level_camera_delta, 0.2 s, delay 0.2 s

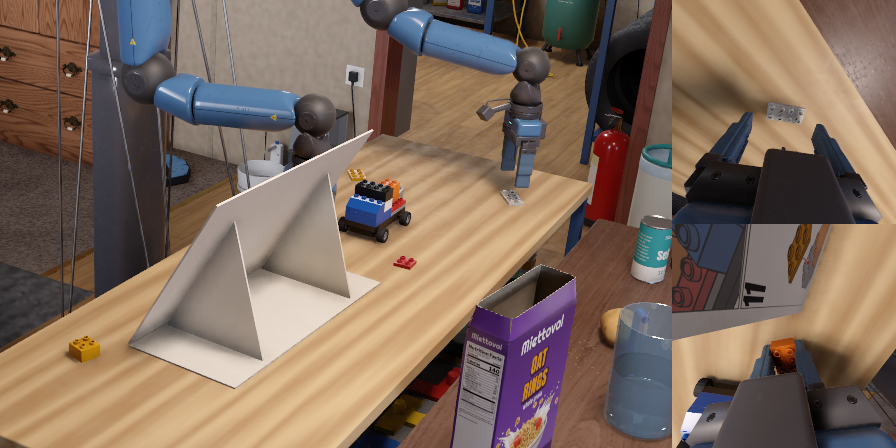R 5 807 1826, 0 100 0, -100 0 8, 31. L 421 768 2113, 0 100 0, 15 0 -99, 86. Base. Camera 1687, 3 39 92, 100 -7 0

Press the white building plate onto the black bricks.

R503462504500501500469 L500500500 B500500500
